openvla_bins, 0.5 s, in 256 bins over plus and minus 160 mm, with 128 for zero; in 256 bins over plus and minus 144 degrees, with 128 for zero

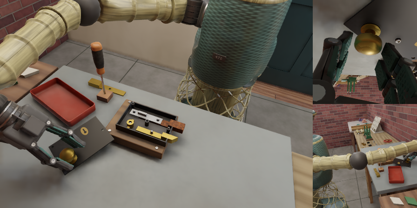R -214 121 548, 62 60 51, 31 -78 55, 48. Camera 540, 8 -71 -70

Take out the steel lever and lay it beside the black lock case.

128 123 123 128 128 128 108
